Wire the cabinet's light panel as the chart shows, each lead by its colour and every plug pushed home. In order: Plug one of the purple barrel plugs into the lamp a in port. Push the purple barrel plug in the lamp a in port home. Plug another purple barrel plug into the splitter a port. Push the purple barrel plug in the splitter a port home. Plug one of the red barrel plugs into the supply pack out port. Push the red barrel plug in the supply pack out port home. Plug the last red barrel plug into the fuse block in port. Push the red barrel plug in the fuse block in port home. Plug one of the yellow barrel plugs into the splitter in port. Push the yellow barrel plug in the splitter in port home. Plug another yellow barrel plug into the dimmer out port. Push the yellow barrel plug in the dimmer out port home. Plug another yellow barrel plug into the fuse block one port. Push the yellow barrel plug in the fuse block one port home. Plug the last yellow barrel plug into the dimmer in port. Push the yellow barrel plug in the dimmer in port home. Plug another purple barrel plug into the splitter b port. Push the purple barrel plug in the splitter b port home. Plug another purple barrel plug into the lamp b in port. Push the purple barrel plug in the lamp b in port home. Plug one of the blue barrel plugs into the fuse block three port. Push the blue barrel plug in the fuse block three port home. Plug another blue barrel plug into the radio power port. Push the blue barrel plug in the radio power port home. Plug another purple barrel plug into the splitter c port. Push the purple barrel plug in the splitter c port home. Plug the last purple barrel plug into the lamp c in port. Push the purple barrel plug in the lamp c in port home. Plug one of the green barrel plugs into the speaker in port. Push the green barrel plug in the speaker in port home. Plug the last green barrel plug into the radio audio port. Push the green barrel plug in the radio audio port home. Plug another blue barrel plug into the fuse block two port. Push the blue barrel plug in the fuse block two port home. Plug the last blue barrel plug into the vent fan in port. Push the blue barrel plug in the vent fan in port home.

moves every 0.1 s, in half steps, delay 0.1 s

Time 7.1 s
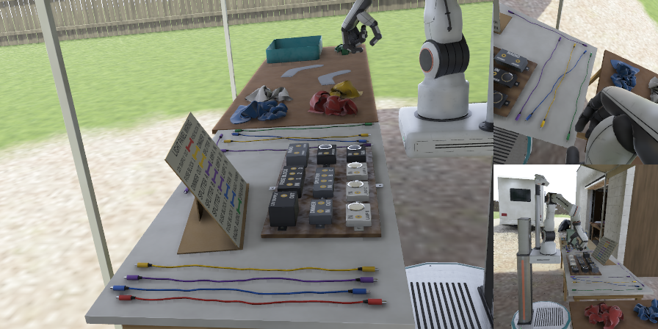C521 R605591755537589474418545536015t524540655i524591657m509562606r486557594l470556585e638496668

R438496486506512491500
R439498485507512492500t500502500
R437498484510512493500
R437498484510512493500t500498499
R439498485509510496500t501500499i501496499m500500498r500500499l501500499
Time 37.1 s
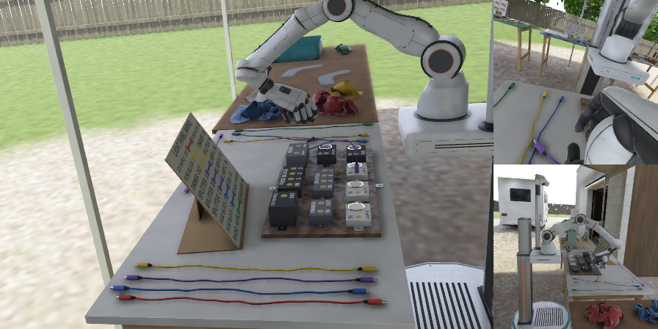C521 R539648728524594524585492448011t524544654i525590657m509562605r486557594l470556585e573540685

R491532546512524506500
R493540538508516504500
R497538522
R498528511
R500514503501498502500
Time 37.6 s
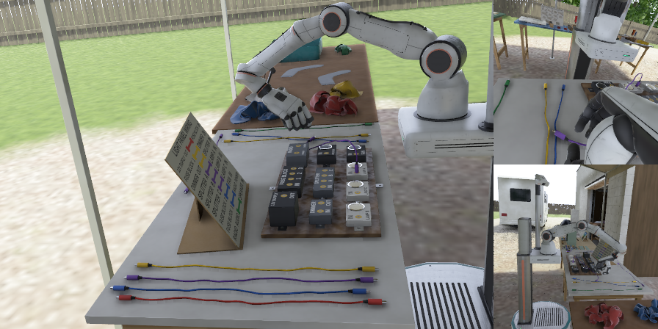C521 R537657739526593526573499432011t524544654i525590657m509562605r486557594l470556585e571553693

R502502499501500502500
hold
hold
hold
hold
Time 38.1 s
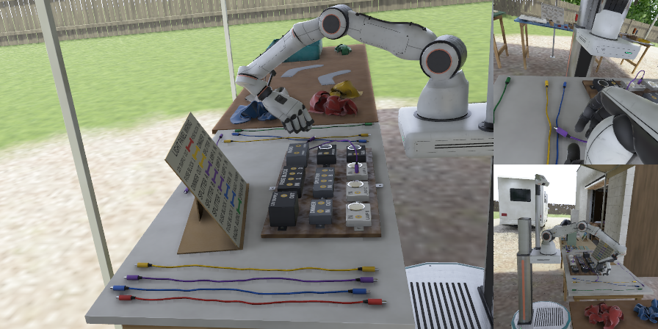C521 R537659740526593527573500432011t524544654i525590657m509562605r486557594l470556585e571554694

R500498497
hold
R500498497
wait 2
R516512498500502500500t500503500i500497500
R529526499500504500500t500502500i500498499r500500499l500500499
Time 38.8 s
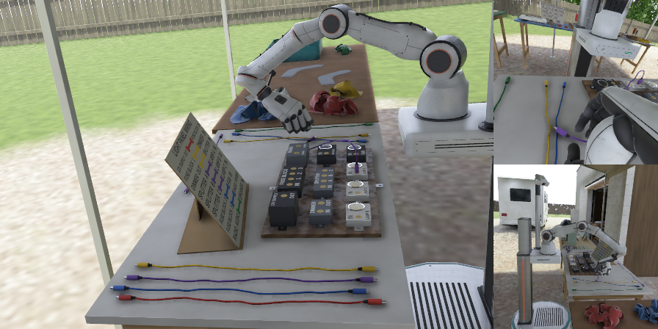C521 R537659739525593527573500432011t524544654i525590657m509562605r486557594l470556585e571554694

R534532500500504500500t501506498i501493497m500500497r500501497l500500497
R532530499498506501500t500499500i500499500m500500501r500501500l501500500
R532530499498506501500t501503499i501495499m500500499r500500499l501500499
R530528498t500499501i500501501m499500502r500500502l500500502
R520522497501502502500t500502500i500498500r500499500l500499500
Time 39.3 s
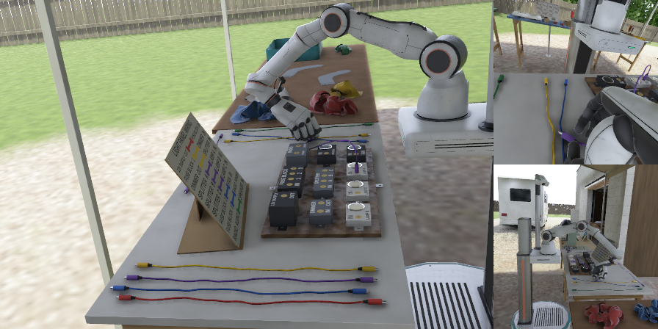C521 R545668739527593525570499429004t525547654i526585656m509562604r486557593l470556584e572553696

R507512500t499499501i499502501r500500501l500500501
R502508499m500500501
R502510499
R502506499
hold
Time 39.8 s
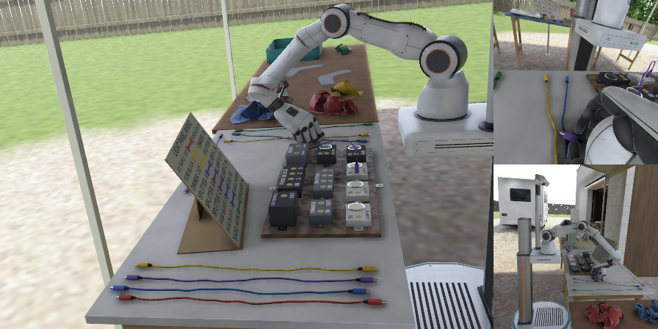C521 R547672739527593526570500428005t524547654i525586656m509562605r486557594l470556585e573554697

R502502499t500499501
hold
Rt500502501i500498501
Rt500504501i501496501
Ri501495500
Rt500504500i501495500
Ri500495500
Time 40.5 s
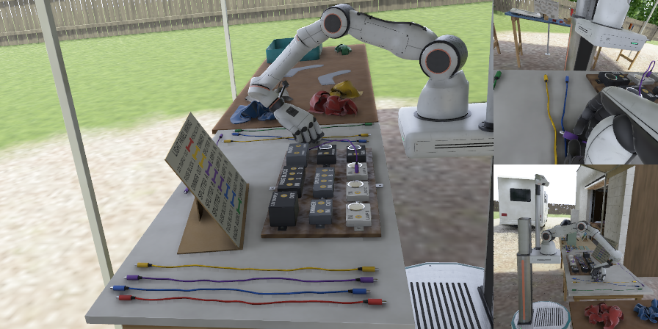C521 R546672739526593526570500428000t525551655i526583657m509562605r486557594l470556585e573554697

Rt500499499i500499499
Rt500503498i500496498m500500497r500500497l501500498
Rt500507496i501493495m500499495r500500496l501501496
Rt500509497i501492496r500500496
Rt501509497i502492496m500500495r500500496l501501496
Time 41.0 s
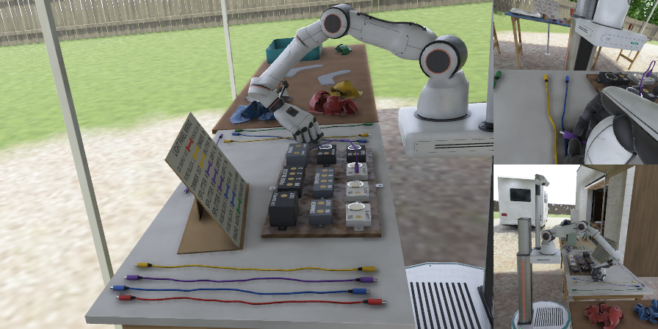C521 R547672739526593526570500428000t525551653i526580656m509562603r486557591l470556583e573554697

Rm500500495r500500496l501501497
Rr500501496l501501497
Rt501509497i501491496m500500496r500501496l500501497
R502496499m500500496r500501496l500501497
R502492499
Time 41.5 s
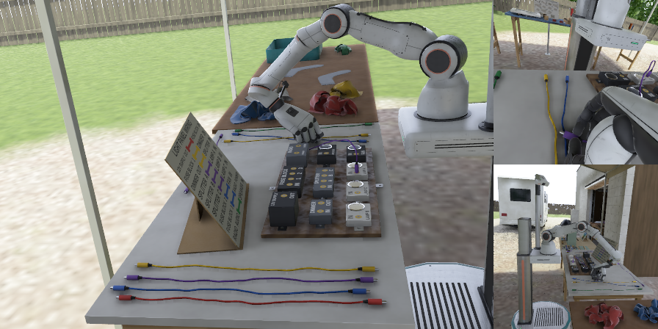C521 R546672739526593526570500428000t525553653i527579656m509561596r486558585l470558577e573554697

R502486499t500507497i501493496m500501496r499501496l500501497
R502480499t500504498i501495498l500501497
R499476496t500503499i500496499m500501497r499501497
R496472495m500502498r500502498
R494472495i501496498l500500499
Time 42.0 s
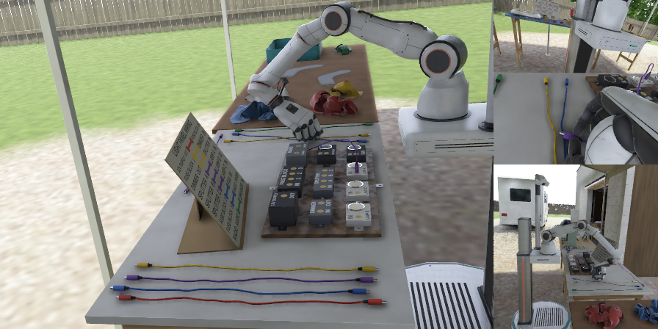C521 R546669739526593526570500428000t524552654i526580657m509562590r486559580l469559573e573552696

R495476494r500502499
R496486495
hold
hold
hold
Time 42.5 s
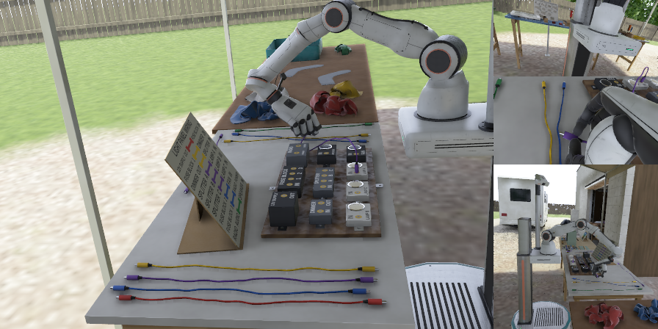C521 R545664738526593526570500428000t524552654i526580657m509564589r486561579l469559572e574549695

R504488492497494500500
R504474485497488500500
R503458473496478501500t501504498
R503448463493470500500t501505498i501495497
R502440459493466500500t501506497i501494496
